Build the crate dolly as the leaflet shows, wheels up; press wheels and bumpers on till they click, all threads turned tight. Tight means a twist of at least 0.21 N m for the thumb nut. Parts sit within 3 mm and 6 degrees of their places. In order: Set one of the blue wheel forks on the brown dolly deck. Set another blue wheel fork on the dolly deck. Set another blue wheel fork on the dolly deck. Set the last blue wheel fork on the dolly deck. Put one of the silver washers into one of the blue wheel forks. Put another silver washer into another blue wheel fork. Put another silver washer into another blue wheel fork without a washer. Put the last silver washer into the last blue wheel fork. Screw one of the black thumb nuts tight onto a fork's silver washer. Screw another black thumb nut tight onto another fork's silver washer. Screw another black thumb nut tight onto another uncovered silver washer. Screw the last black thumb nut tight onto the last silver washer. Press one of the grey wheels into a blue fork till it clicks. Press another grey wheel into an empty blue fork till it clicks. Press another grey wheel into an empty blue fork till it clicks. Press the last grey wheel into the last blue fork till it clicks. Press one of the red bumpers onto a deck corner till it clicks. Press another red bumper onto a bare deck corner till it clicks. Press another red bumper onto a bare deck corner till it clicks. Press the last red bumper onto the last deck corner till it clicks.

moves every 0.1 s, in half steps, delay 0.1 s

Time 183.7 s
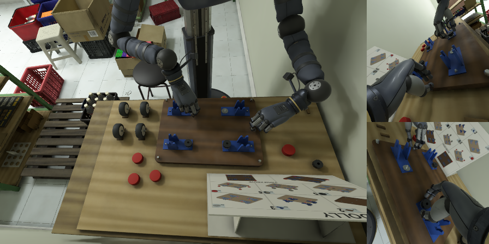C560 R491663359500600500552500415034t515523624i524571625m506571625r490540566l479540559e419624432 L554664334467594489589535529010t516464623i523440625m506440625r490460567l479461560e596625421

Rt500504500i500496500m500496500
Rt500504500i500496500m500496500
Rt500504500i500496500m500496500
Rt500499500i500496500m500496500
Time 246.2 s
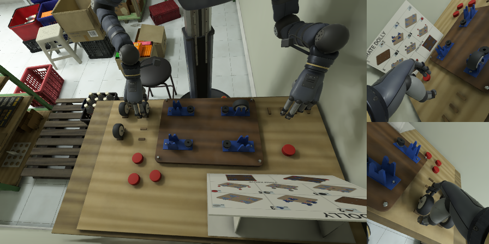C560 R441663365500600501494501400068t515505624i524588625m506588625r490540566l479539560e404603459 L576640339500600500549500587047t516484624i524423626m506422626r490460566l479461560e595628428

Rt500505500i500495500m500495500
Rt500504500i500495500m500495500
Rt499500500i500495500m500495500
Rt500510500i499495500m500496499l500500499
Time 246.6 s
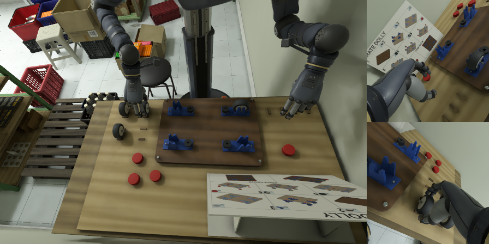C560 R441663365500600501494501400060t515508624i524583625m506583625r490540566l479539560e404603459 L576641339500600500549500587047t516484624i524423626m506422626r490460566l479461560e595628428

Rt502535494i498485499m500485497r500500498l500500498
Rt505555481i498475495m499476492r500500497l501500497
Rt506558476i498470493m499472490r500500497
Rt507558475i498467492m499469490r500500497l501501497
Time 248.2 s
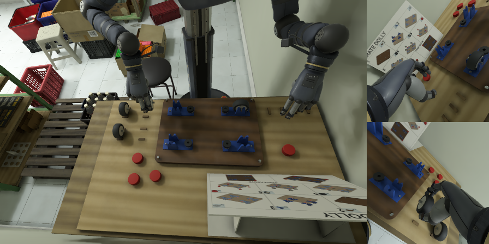C560 R454647358500600500515501401055t515512625i525582626m506582625r490542556l478542551e396601442 L576640339500600500549500587047t516484624i524423626m506422626r490460566l479461560e595628428

R576484461500464498500
R576486463500464498500
R578488463500464498500
R578490461500464498500
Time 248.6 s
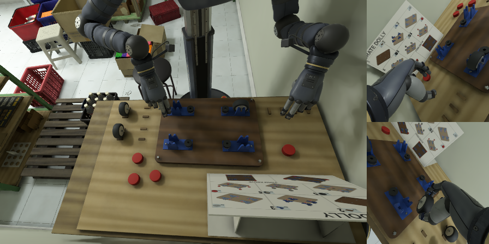C560 R473643349500600501544501410055t515512625i525582625m506582625r490543556l478542551e397605421 L576640339500600500549500587047t516484624i524423626m506422626r490460566l479461560e595628428

R576492461500466498500
R578494461500466500500
R578494461500464500500
R576494463500464498500
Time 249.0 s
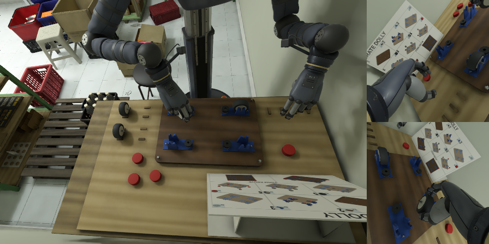C560 R488642341499600501564502423055t515512625i525582625m506582625r490543556l478542551e408611403 L576640339500600500549500587047t516484624i524423626m506422626r490460566l479461560e595628428

R576494463500464498500
R576496461500466498500
R576496461498466498500
R576496463498466498500
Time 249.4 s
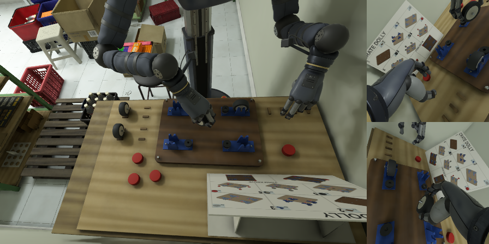C560 R507642332499600500584501446055t515512625i525582625m506582625r490543556l478542551e421613388 L576641339500600500549500587047t516484624i524423626m506422626r490460566l479461560e595628428

R576498463500464498500
R576500463500464500500
R576500461500466500500
R576500463500466498500
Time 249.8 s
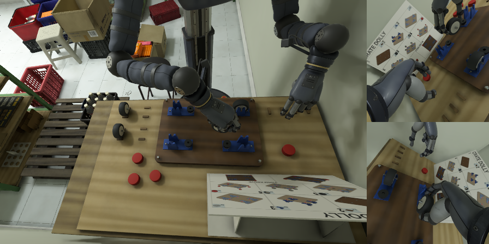C560 R522642324499600501595501468055t515512625i525582625m506582625r490543556l478542551e437612375 L576640339500600500549500587047t516484624i524423626m506422626r490460566l479461560e595628428

R574500463498466498500
R569504467498470498500
R557506474500474500500
R531504485500484500500
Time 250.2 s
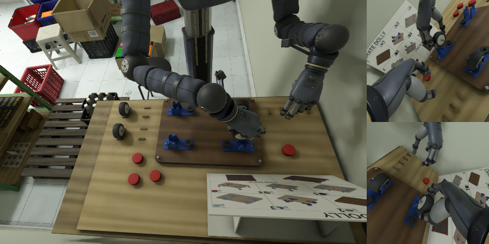C560 R538643317499600501600501492055t515512625i525582625m506582625r490543556l478542551e453607366 L576641339500600500549500587047t516484624i524423626m506422626r490460566l479461560e595628428

R510500496
hold
hold
hold
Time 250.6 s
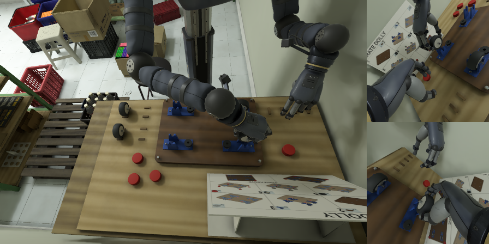C560 R538643317499600500600501493055t515512625i525582625m506582625r490543556l478542551e455607365 L575640339500600500549500587047t516484624i524423626m506422626r490460566l479461560e595628428

Rt507558474i496467491
R500502498498502500500
R498502498496504500500
R498504498496504500500
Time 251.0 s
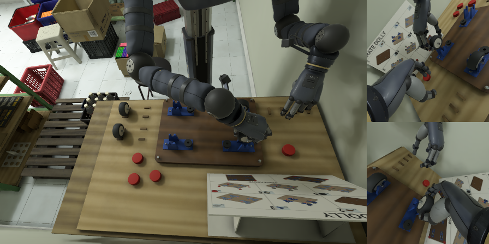C560 R538643316499600499600500491055t516512625i522582625m505582625r490543556l478542551e455607365 L576641339500600500549500587047t516484624i524423626m506422626r490460566l479461560e595628428

R498508500
R500510500
R500510500
R502510500
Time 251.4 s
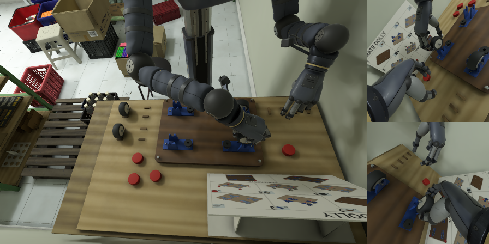C560 R538645316500600498600500491055t517511625i522582625m505581625r490543556l478542551e454608366 L576640339500600500549500587047t516484624i524423626m506422626r490460566l479461560e595628428

R500514500m500471491
R500500500
hold
hold
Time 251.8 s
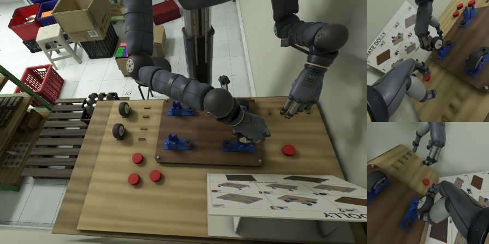C560 R538645316499600498600500491055t518511625i522582625m505581625r490543556l478542551e454608366 L576641339500600500549500587047t516484624i524423626m506422626r490460566l479461560e595628428

Rt503559474i499468492
hold
hold
R500490500
